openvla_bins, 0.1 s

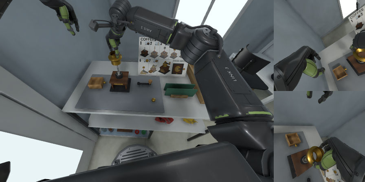R -129 -216 522, 0 62 79, -58 -64 50, 35, tips 15 13 124, 15 81 126, 6 45 62, -10 42 56, -22 42 51. L -301 -295 444, 0 63 78, 0 78 -63, 19, tips 15 -23 124, 15 -71 125, 6 -44 74, -10 -40 66, -21 -39 60. Base. Camera 559, 0 -62 -78

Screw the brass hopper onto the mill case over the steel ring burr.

128 128 128 128 128 128 53 128 128 128 128 128 128 128 128 128 128 128 128 128 128 128 128 128 128 128 128 128 49 128 128 128 128 128 128 128 128 128 128 128 128 128 128 128 128 128 128
